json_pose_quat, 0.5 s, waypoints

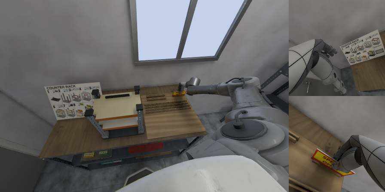R 639 -643 905, 1 0 -100, 97 -26 1, 0, tips 17 41 135, 25 58 136, 7 58 135, -11 57 132. L 536 441 1434, 0 0 -100, -100 0 0, 104, tips 9 10 133, 25 -112 135, 7 -113 135, -11 -113 131. Base. Head -23 47. Camera 128 -31 1599, 63 -26 -73, -39 -92 0
{"right": {"position": [0.639, -0.643, 0.905], "rotation": [0.002, 0.794, 0.608, 0.004], "gripper": 0.000, "thumb": [0.017, 0.041, 0.135], "index": [0.025, 0.058, 0.136], "middle": [0.007, 0.058, 0.135], "ring": [-0.011, 0.057, 0.132]}, "left": {"position": [0.536, 0.441, 1.434], "rotation": [0.001, 0.707, -0.707, -0.001], "gripper": 0.104, "thumb": [0.009, 0.010, 0.133], "index": [0.025, -0.112, 0.135], "middle": [0.007, -0.113, 0.135], "ring": [-0.011, -0.113, 0.131]}, "base": [0.000, 0.000, 0.000], "head": [-0.398, 0.819]}

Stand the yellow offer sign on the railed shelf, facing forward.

{"right": {"position": [0.639, -0.643, 0.950], "thumb": [0.019, 0.061, 0.128], "index": [0.023, 0.048, 0.132], "middle": [0.007, 0.055, 0.134], "ring": [-0.011, 0.054, 0.130]}, "left": {"rotation": [0.002, 0.707, -0.707, 0.000]}, "head": [-0.400, 0.820]}
